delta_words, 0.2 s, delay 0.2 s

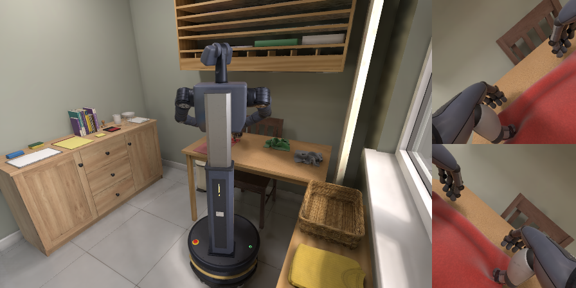R 160 721 1838, 11 94 33, 32 -35 88, 48, tips 15 17 124, 21 79 125, 4 79 125, -13 80 122, -27 82 109. L -11 720 1939, 21 94 27, -56 34 -75, 48, tips 15 -16 124, 21 -79 125, 4 -79 125, -13 -80 122, -28 -82 109. Base. Camera 788, -1 39 92, 100 3 0

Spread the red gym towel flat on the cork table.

R left 9 down 1 near 17 tipaway 0 open 5t501496501i500500500m500500500r500500500l500500500 L left 9 down 1 near 17 tipaway 0 open 4t500503500i500500500m500500500r500500500l500500500 B500500500
